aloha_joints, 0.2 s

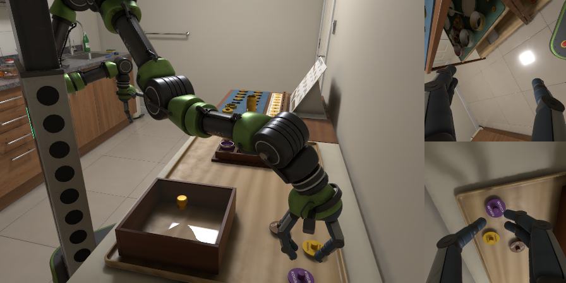R joints 84 42 54 22 -62 145, 189 -901 87, 0 0 -100, -60 80 0, 30, tips 0 -24 145, 12 23 147, -12 23 146. L joints 0 -35 139 0 -109 0, 307 218 57, 57 0 -82, -82 0 -57, 126, tips 0 75 145, 12 -74 147, -12 -74 147. Torso joints 642. Base. Camera -215 -1165 510, 52 76 -40, 82 -57 1
[-0.009, -0.607, 2.420, 0.001, -1.909, 0.006, 1.00, 0.000, 0.075, 0.145, 0.012, -0.074, 0.147, -0.012, -0.074, 0.147, 1.464, 0.739, 0.937, 0.380, -1.080, 2.526, 0.24, 0.000, -0.024, 0.145, 0.012, 0.023, 0.147, -0.012, 0.023, 0.146, 0.642, 0.000, 0.000, 0.000]

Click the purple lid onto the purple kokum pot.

[-0.009, -0.606, 2.420, 0.001, -1.909, 0.007, 1.00, 0.000, 0.075, 0.145, 0.012, -0.074, 0.147, -0.012, -0.074, 0.147, 1.463, 0.746, 0.859, 0.395, -1.014, 2.497, 0.19, 0.000, -0.021, 0.145, 0.012, 0.019, 0.146, -0.012, 0.020, 0.146, 0.642, 0.000, 0.000, 0.000]
